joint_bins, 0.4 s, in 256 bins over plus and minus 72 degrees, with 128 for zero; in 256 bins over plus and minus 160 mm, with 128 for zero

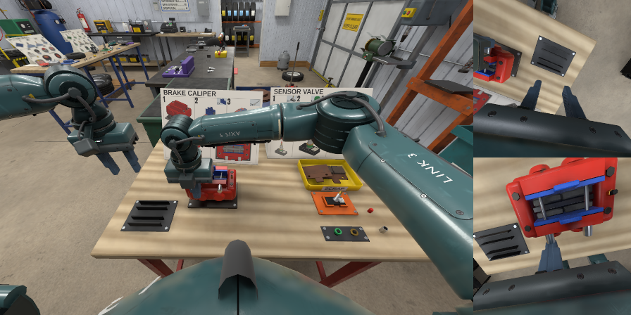R joints 93 -7 -100 80 -84 81 -94, 390 118 1008, -2 -1 -100, 0 -100 1, 0. L joints 117 64 -112 114 -78 88 56, 405 294 1097, 0 0 -100, -16 99 0, 42. Torso joints 474. Base. Camera 110 0 1408, 74 0 -68, 1 -100 0

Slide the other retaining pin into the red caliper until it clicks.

131 131 129 141 128 128 138 93 129 129 128 129 128 128 129 98 128 128 128 128
